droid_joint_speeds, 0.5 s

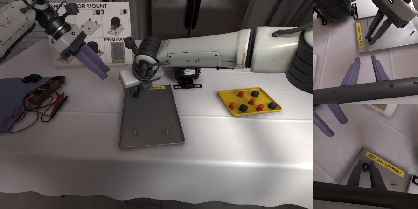R joints 102 -1 -110 70 -96 49 46, 616 118 799, 48 30 -82, 53 -85 0, 24. L joints 86 32 -61 44 -80 95 -68, 630 229 870, 7 -54 -84, -99 -13 0, 36. Torso joints 195. Base. Head 3 44. Camera 152 5 1169, 72 4 -69, 6 -100 0

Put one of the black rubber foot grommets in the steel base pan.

[-0.01, 0.00, 0.00, 0.00, -0.01, -0.01, 0.00, 0.83, 0.00, 0.00, 0.00, 0.00, 0.00, 0.00, 0.00, 0.72, 0.000, 0.000, 0.000, 0.000, 0.00, 0.00]
